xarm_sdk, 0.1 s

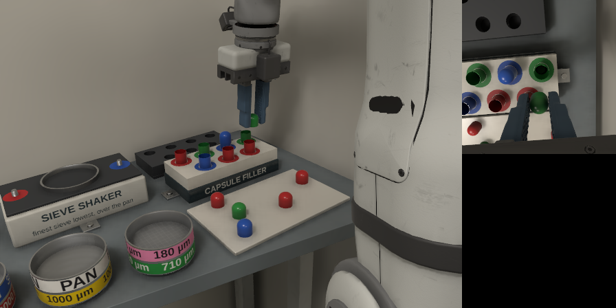R 467 -144 95, 9 1 -100, 3 -100 -1, 21. Camera -38 210 305, 78 -47 -41, -54 -84 -5
arm.set_servo_cartesian([467.1, -143.6, 95.5, -179.6, -5.3, 1.7])
arm.set_gripper_position(160)

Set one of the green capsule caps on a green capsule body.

arm.set_servo_cartesian([490.2, -147.3, 88.2, -179.6, -8.7, 1.7])
arm.set_gripper_position(132)
